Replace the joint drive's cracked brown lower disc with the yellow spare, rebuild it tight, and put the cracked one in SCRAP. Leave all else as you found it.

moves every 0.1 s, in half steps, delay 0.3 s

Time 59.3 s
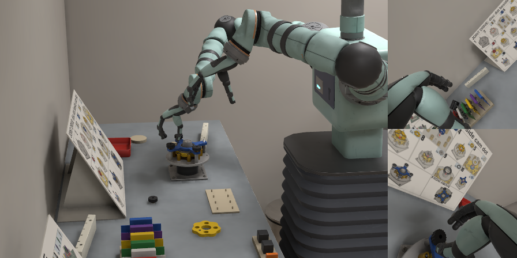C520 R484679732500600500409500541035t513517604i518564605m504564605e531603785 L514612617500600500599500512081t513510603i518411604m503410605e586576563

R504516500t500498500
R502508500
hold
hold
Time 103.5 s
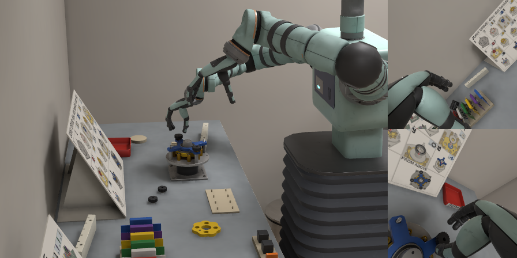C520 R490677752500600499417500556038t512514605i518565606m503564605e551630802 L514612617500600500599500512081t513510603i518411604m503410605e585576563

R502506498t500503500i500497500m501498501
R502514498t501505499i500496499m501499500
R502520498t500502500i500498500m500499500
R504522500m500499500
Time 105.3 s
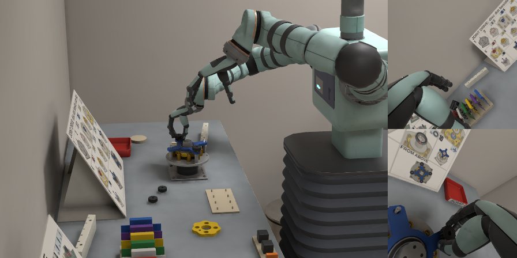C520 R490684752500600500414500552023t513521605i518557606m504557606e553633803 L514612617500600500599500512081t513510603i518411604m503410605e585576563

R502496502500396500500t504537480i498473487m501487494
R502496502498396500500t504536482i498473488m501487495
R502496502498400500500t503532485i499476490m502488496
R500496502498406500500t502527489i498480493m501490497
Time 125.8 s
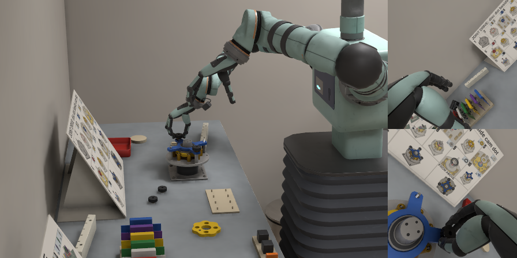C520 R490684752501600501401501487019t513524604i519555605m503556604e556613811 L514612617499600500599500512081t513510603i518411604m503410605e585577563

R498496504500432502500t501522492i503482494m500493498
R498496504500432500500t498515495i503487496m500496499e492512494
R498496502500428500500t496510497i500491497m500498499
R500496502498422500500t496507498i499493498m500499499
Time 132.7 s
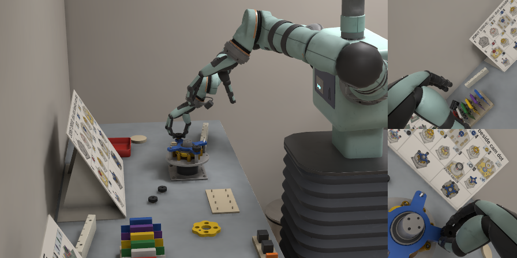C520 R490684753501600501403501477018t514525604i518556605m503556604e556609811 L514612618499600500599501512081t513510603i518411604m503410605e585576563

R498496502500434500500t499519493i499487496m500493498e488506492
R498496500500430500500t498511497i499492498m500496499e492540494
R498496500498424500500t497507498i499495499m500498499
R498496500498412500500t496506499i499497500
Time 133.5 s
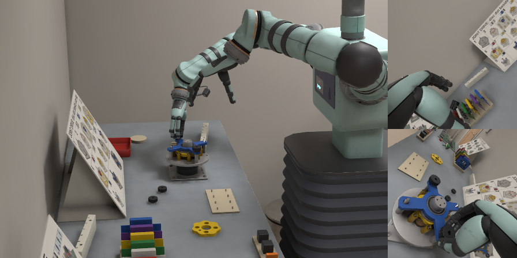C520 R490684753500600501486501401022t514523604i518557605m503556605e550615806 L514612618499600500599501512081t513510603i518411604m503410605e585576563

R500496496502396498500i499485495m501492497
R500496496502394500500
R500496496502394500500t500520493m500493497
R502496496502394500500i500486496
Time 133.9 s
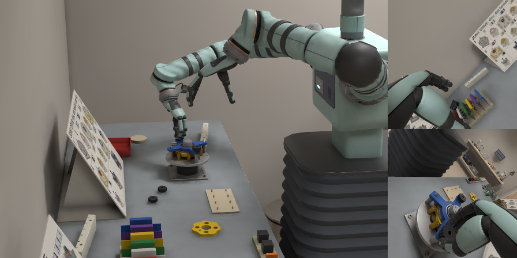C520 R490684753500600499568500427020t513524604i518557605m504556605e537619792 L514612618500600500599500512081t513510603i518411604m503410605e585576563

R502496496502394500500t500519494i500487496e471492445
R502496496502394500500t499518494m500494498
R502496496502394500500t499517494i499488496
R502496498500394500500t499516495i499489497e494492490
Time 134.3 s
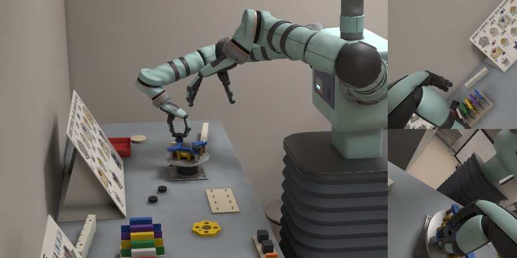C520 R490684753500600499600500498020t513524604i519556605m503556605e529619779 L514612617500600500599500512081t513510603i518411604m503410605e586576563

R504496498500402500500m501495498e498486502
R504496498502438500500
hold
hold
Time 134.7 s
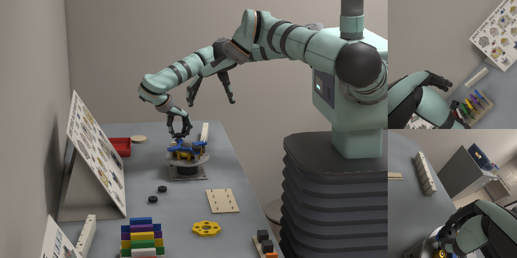C520 R490684753500600500573500569020t513523604i519556605m503556605e528617777 L514612617500600500599500512081t513510603i518411604m503410605e586576563

R502496498498504500500t500513497i499491498m500496499
R502496498498510500500t500504499i500497499m500498499
R504496500500524500500t500499500i500501500m500501500
R504498500500542500500t500499500
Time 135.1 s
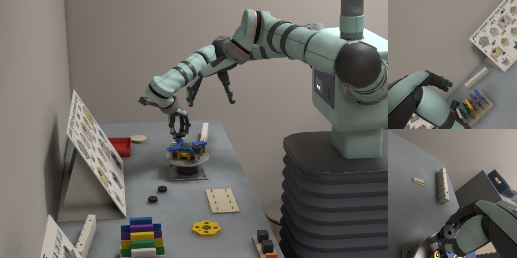C520 R490684753500600500566500575020t513524604i519557605m503556605e528617778 L514612617500600500599500512081t513510603i518411604m503410605e586576563

R502498500500570500500t500499500i500502500m500502500
R502496500500594500500t500498500i500502500m500502500
R502496502500602500500t501496500i500504500m500504500
R502496502500604500500m500503500
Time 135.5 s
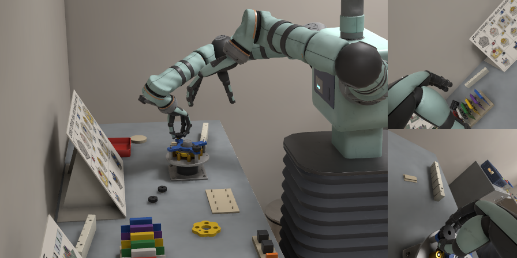C520 R490684753500600500583500556024t513521605i519559606m503558605e527616776 L514612617500600500599500512081t513510603i518411604m503410605e586576563

R502496502500604500500t500497500i499501500
R502498502500604500500
R504498502498604500500e542518565
R504496502498604502500
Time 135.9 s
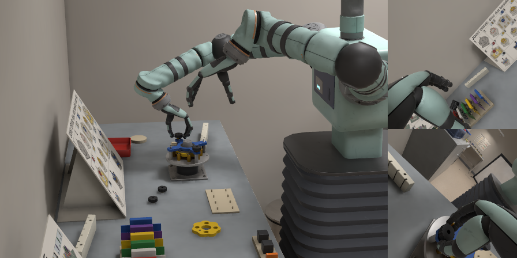C520 R490684752500600500598500481031t513518605i519562606m503561605e529616781 L514612617500600500599500512081t513510603i518411604m503410605e586576563

R502496504500604502500
R502496502498604502500
R504496500498604502500m500501500
R504498502498604502500
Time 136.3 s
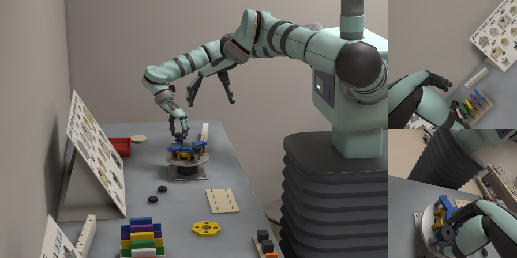C520 R490684753500600501547501412032t513517605i518562606m503562605e540617796 L514612617500600500599500512081t513510603i518411604m503410605e586576563

R504498502498604502500
R504496500500602502500e531446527
R504496498500588502500
R506496496498572502500
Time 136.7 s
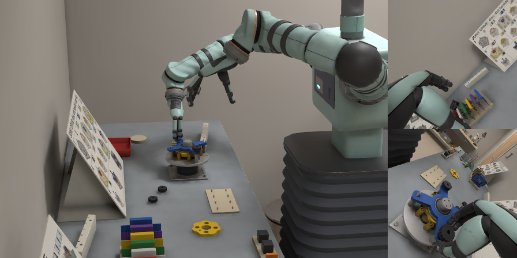C520 R490684753501600501479501402033t513517605i518562606m503562605e552611808 L514612618500600500599500512081t513510603i518411604m503410605e586576563

R506496496498564502500e512500508
R506496496498572500500e518538512
R504496498500584500500
R500496500500594502500
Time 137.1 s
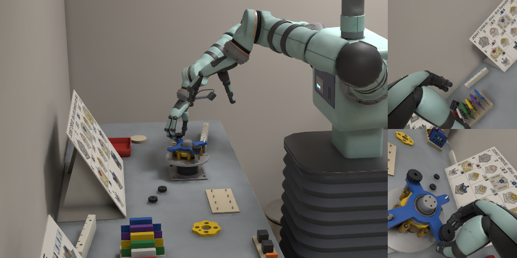C520 R490684753501600501421501439033t513517605i518562606m503562605e555604811 L514612617500600500599500512081t513510603i518411604m503410605e585576563

R498496500500602504500
R500496498502606502500
R502496498502606500500e447540451
R502496498504580500500
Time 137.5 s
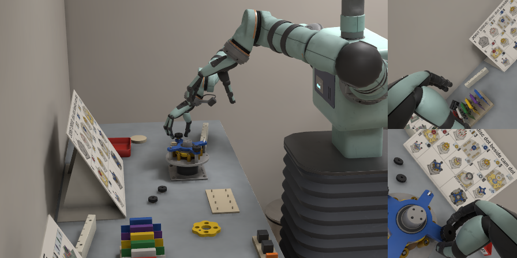C520 R490684753501600499400501504033t513517605i518562606m503562605e554613809 L514612618500600500599500512081t513510603i518411604m503410605e585576563

R502496498504538500500
hold
R506498502502500500500
hold
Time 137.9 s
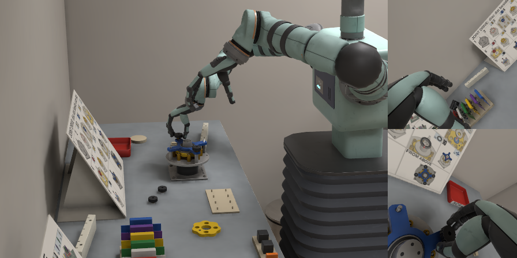C520 R490684752500600499417500556033t513517605i518562606m503562605e546619802 L513612617500600500599500512081t513510603i518411604m503410605e585576563

hold
Rt500505500i500494500m500495500
R500496500500498500500
R502496500500496500500t500505500i500495500m500495500
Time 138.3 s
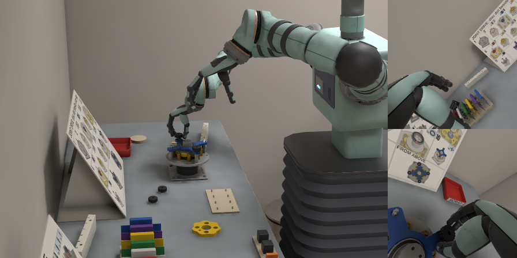C520 R490684753500600500418500557033t513517605i518562606m503562605e546619802 L514612618499600500599501512081t513510603i518411604m503410605e586576563

R502498500500490500500t500505499i499496499m500499500
R502498500500476500500t501520493i499486495m500495498
R504496500500458500500t503532486i499478491m500490496
R502496502500428500500t504533485i499476490m500489496
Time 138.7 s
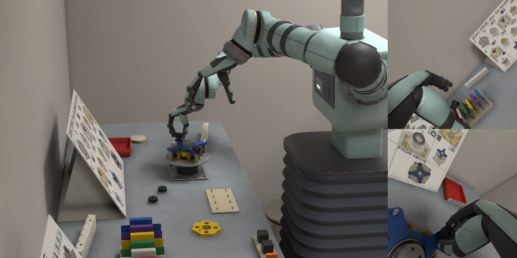C520 R490684753500600500417500555024t513521605i518557606m503558605e547619802 L514612617500600500599500512081t513510603i518411604m503410605e586576563

R502496504500404500500t504534483i499475489m501489496
R502496504498394500500t504535482
R502498502498394500500t504530486i497480492m501492497e520448520
R502496502498408500500t503524491i499483494m501494498
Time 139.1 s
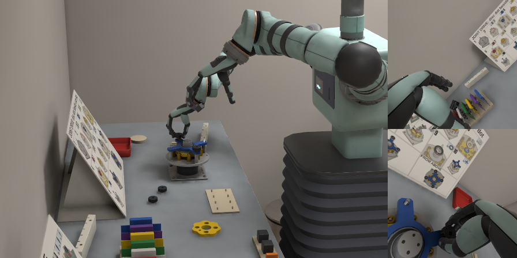C520 R490684752501600500401501516019t513524604i521554605m503556604e554615809 L514612617500600500599500512081t513510603i518411604m503410605e586576563

R500496502498422500500t502517494i499487496m501496498
R498496502500430502500t502511497i498491497m500498499
R498496504500430502500t501506498i499494498m500499499e492516494
R498496502500424500500t500507498m500499500
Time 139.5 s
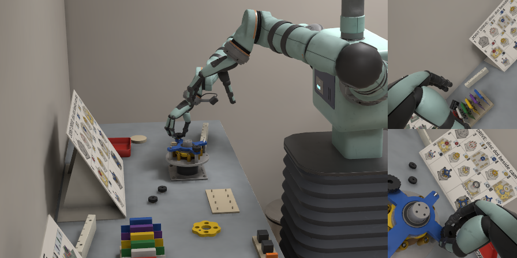C520 R491684753501600500416501445019t512524604i519556605m503557605e556605811 L514612618500600500599500512081t513510603i518411604m503410605e585577563

R500496500498416500500t499513496i499489497m500497499
R500496500498406500500t499522492i499483494m501494498
R498496500498396498500t501533484i499475489m501490496
R498496498500392498500t502535483i499474489m501489496
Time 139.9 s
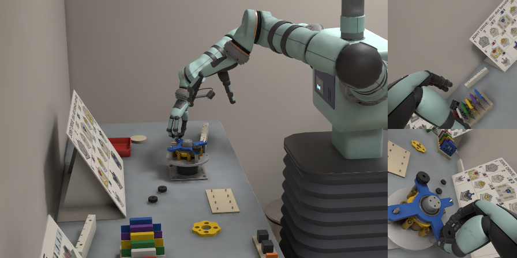C520 R490684753500600501458501409022t515523604i518557605m503557604e553611809 L514612617499600500599501512081t513510603i518411604m503410605e585577563

R498496498500392500500i499473488m500488496
R498496498500392500500t501533484i500474489m500489496
R500496496502392500500t500530486i500477491m500490497
R500496496502392500500t498525490i499480493m501492497e448500421
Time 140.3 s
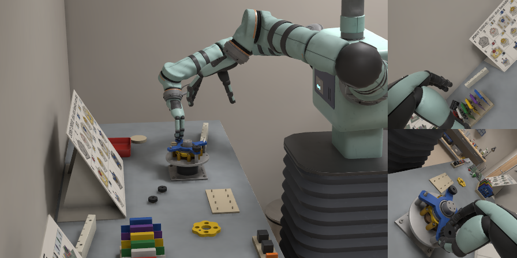C520 R490684753500600500535500406019t515524604i516556605m504556604e542619798 L514612618499600500599501512081t513510603i518411604m503410605e585577563

R500496496502392500500t497520493i500484495m501494498
R500496496502392500500t496515495i501486496m501496499
R502498496502390500500t496512496i501489497m501497499e477492455
R502498496502390500500t497509498i500491498m500497499
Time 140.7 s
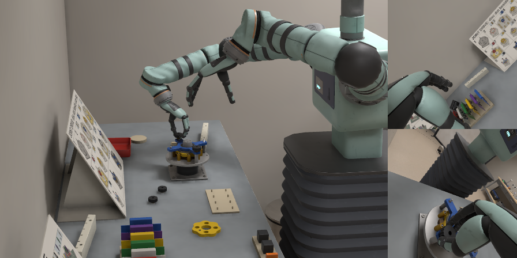C520 R490684753500600499592500461019t515524604i516556605m503556605e531620783 L514612618500600500599500512081t513510603i518411604m503410605e585576563

R502496496502406500500e494492484
R502498496500446500500t500515496i499489497m500495499
Rm500495498
Rt501514496
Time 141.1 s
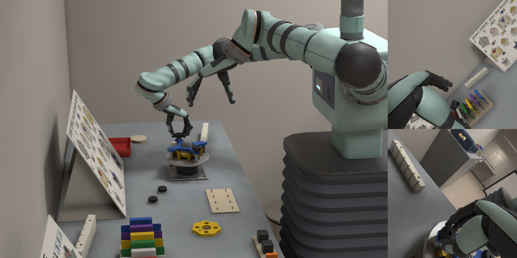C520 R490684753500600500592500540021t512523604i519556605m504557605e528618777 L514612617500600500599500512081t513510603i518411604m503410605e586576563

Rt501513496
Rt501512497i498490497m501496499
Rt501511497i498491497
R504494496t501510497
R504484496i499491498m500496499
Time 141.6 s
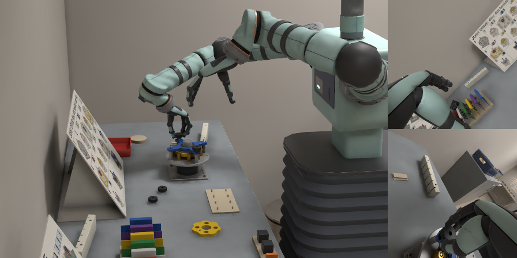C520 R490684753500600500585500553021t512523604i519556605m503557605e528618777 L514612618500600500599500512081t513510603i518411604m503410605e586576563

R504476498m500497499
R502472498t500510498
R502474500i499492498e496474498
R502482500t502510498
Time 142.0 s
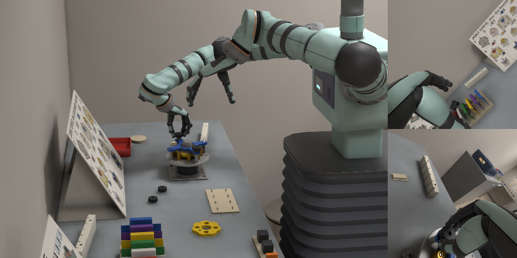C520 R490682753500600500585500553021t512523604i518556606m504557605e528616777 L513612618500600500599500512081t513510603i518411604m503410605e586576563

hold
R502498502
hold
hold
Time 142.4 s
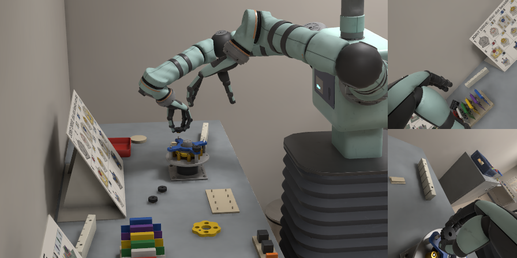C520 R490678752500600500585500553021t512522604i518555606m504557605e527613777 L514612617499600500599500512081t513510603i518411604m503410605e586576563

R502496490500510500500
R503494478500524500500
R503494462500544500500
R503496450500560500500
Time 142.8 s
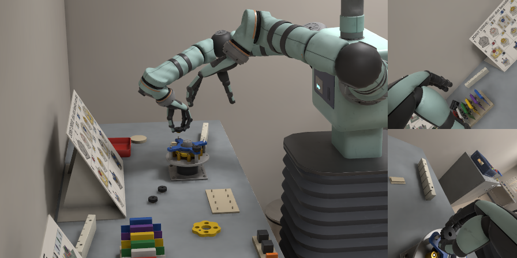C520 R490678752500600500586500550021t512522604i518555606m504557605e527613777 L514612617500600500599500512081t513510603i518411604m503410605e586576563

R504498436500574500500
R504496428500582502500
R504496426500586502500
R504498428498588500500e506520510
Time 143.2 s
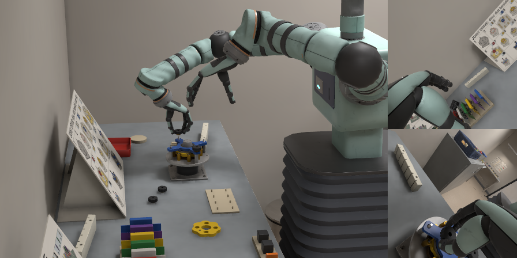C520 R490678743500600500599500517021t512522604i518555606m504557605e525612772 L514612617500600500599500512081t513510603i518411604m503410605e586576563

R504500426498588500500e512536520
R504504426498588500500e517536526
R504516428498586500500t503511497
R504528426498586502500
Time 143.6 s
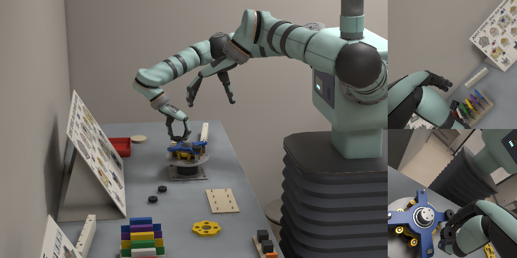C520 R490678726500600501588500453021t512522604i518555606m504557605e526616773 L514612617500600500599500512081t513510603i518411604m503410605e586576563

R504540426498588502500
R504546426498588502500
R504548426498588504500e498504494
R504548426498588504500
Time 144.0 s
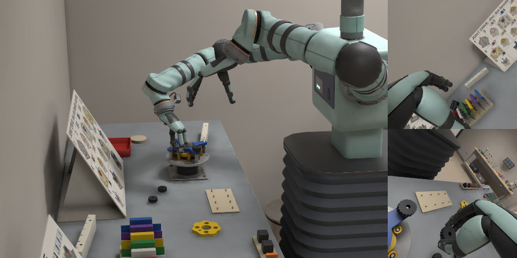C520 R490683709501600502541501409021t513522604i518555606m504557605e529622777 L514612617500600500599500512081t513510603i518411604m503410605e586576563

R506544430498582504500e483494460
R508542432496574502500e495532456
R507540438496566502500e507566456
R505538448498560504500e515576456
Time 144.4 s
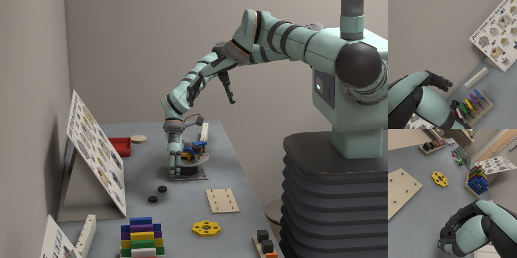C520 R490695693501600502476503403021t514522604i518555606m504557605e527621772 L514612617500600500599500512081t513510603i518411604m503410605e586576563

R503536466498542504500e515562464
R500532486498518504500t500510497
R500524498500504504500
R502518504
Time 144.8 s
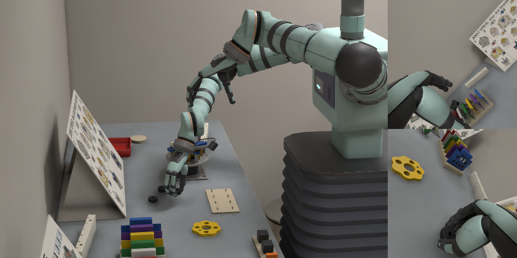C520 R491704681502600500434501424021t514522604i518555606m504557605e529635763 L514612617500600500599500512081t513510603i518411604m503410605e586576563

R502508502
R502500502
hold
hold
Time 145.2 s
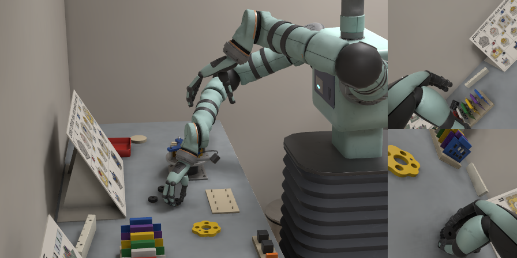C520 R491710680500600500431500427021t513522604i518555606m504557605e530638762 L514612617500600500599500512081t513510603i518411604m503410605e586576563

Rt501509498i500493497m500498499
Rt501504499i500497499m500499500
Rt500499500i500501500m500501500
Rm500501500
Rt500499500i500502500m500502500
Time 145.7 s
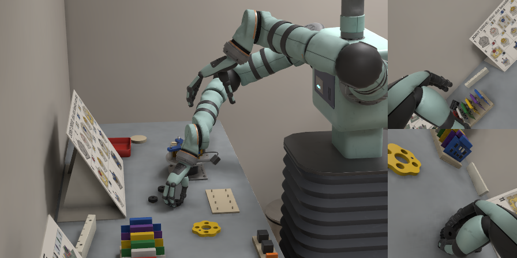C520 R491710680500600500431500427021t513522604i518555605m504557605e530638762 L514612617500600500599500512081t513510603i518411604m503410605e586576563

Rt500498500i500502500m500503500
Rt500496500i500504500m500504500
Rt500494500i500508500m500505500
Ri500506500
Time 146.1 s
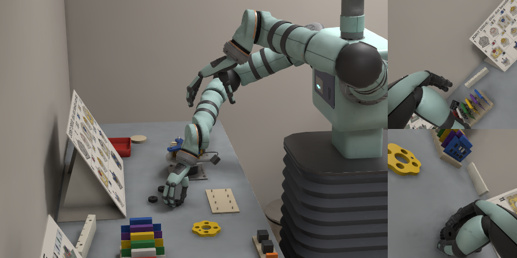C520 R491710680500600500431500427025t513520604i518558606m504559605e530638762 L514612617500600500599500512081t513510603i518411604m503410605e586576563

hold
Rm500501500
hold
hold
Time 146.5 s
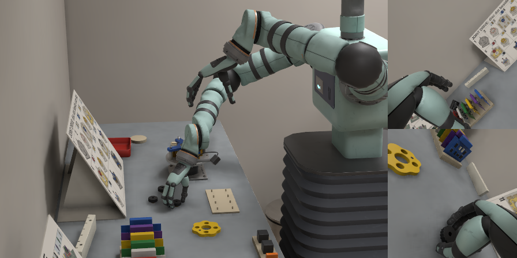C520 R491710680500600500431500427037t513514604i518565606m504564605e530638762 L514612617500600500599500512081t513510603i518411604m503410605e586576563

R502488500
R502476502
R504464512500508500500
R509454526500518500500
R515448548500532500500
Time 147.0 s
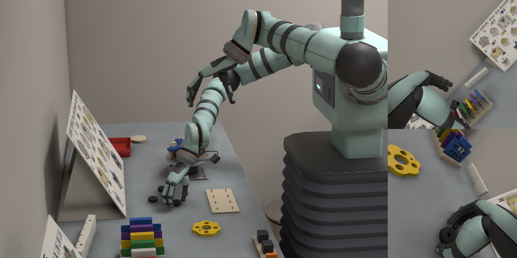C520 R491708680500600500431500427038t513514604i518565606m504564605e530637762 L514612617500600500599500512081t513510603i518411604m503410605e586576563

R522448568500546500500
R526448577500554500500
R526446581500556500500
R524446581500556500500e513480548
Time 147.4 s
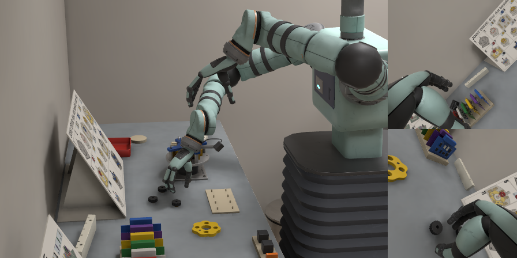C520 R494697689500600500416500446038t513514604i518565606m504564605e532635772 L514612617500600500599500512081t513510603i518411604m503410605e586576563

R524448579502558498500
R524448579502556498500
R524450577502556500500
R522462571502552500500
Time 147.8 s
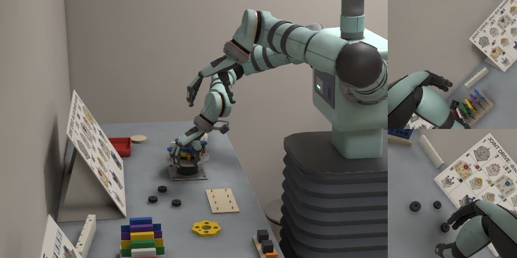C520 R499686707500600499401500486038t513514604i518565606m504564605e536632784 L514612617500600500599500512081t513510603i518411604m503410605e586577563

R519478562502544498500
R515488548502532498500
R511494532502522500500
R506498516502512500500
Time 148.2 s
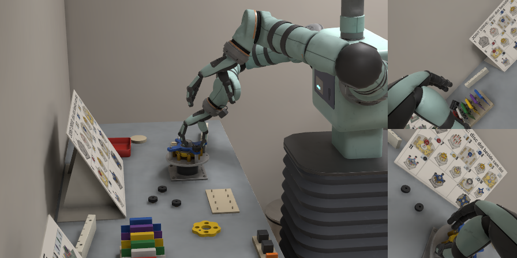C520 R504677723500600499403500526038t513514604i518565606m504564605e539628791 L514612617500600500599500512081t513510603i518411604m503410605e586576563

hold
R502498502
hold
Rt500501500i500498499m500499500
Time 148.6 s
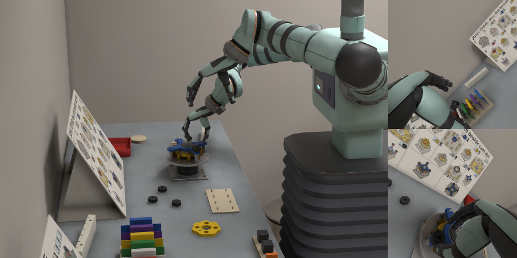C520 R505677726499600500406500533038t513514604i518565606m504564605e539627792 L514612617500600500599500512081t513510603i518411604m503410605e585576563

R504504500t500502500
R504512498t500500501i500499500m500500501
R504518498t500501500m500499500
R502522500t500506500i500497500m500498500
R502522502t500501500i500499500m500499500
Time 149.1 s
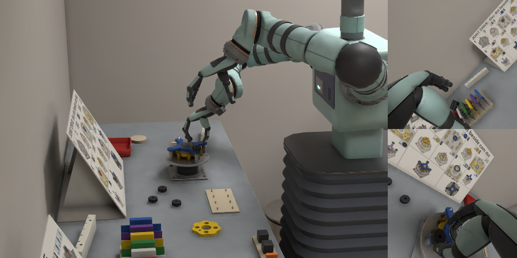C520 R505679726500600500406500533036t513515604i518563605m504564605e540628792 L514612617500600500599500512081t513510603i518411604m503410605e585576563

R502518502
R502508500t500499500
hold
R502498500
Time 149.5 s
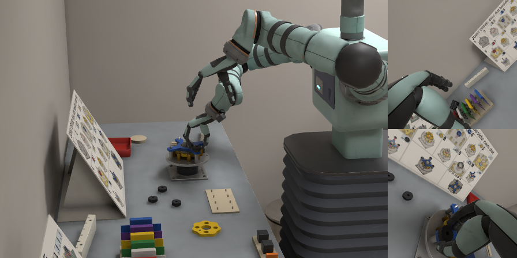C520 R505684726500600500406500533033t513517604i518562605m504563605e541631792 L514612617500600500599500512081t513510603i518411604m503410605e585576563

hold
Rt500501500i500499500m500498500
Rt500505500i500495500m500495500
Rm500495500
R502496502500498500500t500504500i500495500m500495500
R502496500500492500500i500499500m500498500
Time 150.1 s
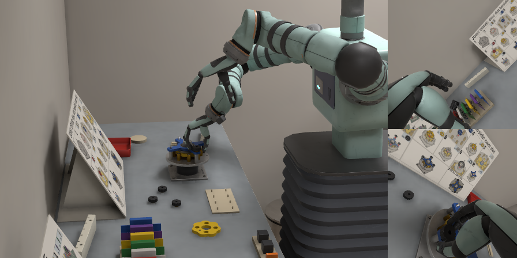C520 R505685726500600500406500533030t513518604i518561605m504561605e541631792 L514612617500600500599500512081t513510603i518411604m503410605e585576563

R502498500500480500500t501518494i499488496m500494497
R504498502500464500500t504537481i499475489m500487494
R504496502500438500500t507547468i499466482m501482491e523466541
R502496502500414500500t507545469
